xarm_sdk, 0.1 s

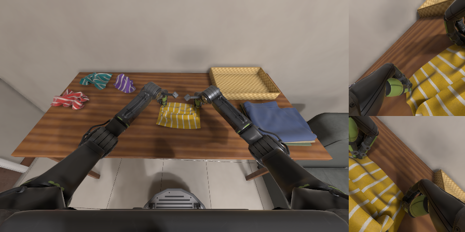R 622 -137 778, 2 0 -100, 99 10 2, 0, tips 16 41 122, 20 55 125, 4 56 125, -13 53 122, -28 55 109. L 644 60 778, 2 -1 -100, -98 20 -2, 0, tips 13 -42 126, 21 -49 125, 4 -47 126, -13 -47 122, -28 -49 110. Base. Head 0 52. Camera 100 -1 1352, 61 0 -79, 0 -100 0
right.set_servo_cartesian([622.5, -136.9, 777.9, 178.9, 0.2, 95.6])
right.set_gripper_position(0)
right.move_thumb(15.9, 41.1, 122.2)
right.move_index(20.5, 55.3, 124.7)
right.move_middle(4.3, 56.2, 124.6)
right.move_ring(-12.6, 52.9, 121.6)
right.move_little(-28.0, 54.8, 109.0)
left.set_servo_cartesian([644.2, 60.4, 778.4, -179.0, -0.6, -101.5])
left.set_gripper_position(0)
left.move_thumb(13.4, -42.2, 125.6)
left.move_index(21.0, -48.7, 125.1)
left.move_middle(3.6, -47.0, 125.5)
left.move_ring(-12.8, -46.9, 121.6)
left.move_little(-28.0, -49.1, 109.6)
base.move(0.0, 0.0, 0.0)
head.move(0.0, 51.9)

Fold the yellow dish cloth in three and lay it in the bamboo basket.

right.set_servo_cartesian([613.9, -137.0, 788.6, 176.9, -0.2, 95.6])
right.set_gripper_position(5)
right.move_thumb(15.8, 42.0, 121.9)
right.move_index(20.5, 54.7, 124.7)
right.move_middle(4.3, 55.8, 124.0)
left.set_servo_cartesian([635.9, 62.0, 791.2, -176.5, -0.6, -101.6])
left.move_thumb(15.9, -52.8, 121.7)
left.move_index(20.1, -42.4, 122.6)
left.move_middle(4.1, -44.0, 124.0)
left.move_ring(-12.8, -46.8, 121.6)
left.move_little(-27.9, -49.5, 109.5)
head.move(0.1, 51.8)
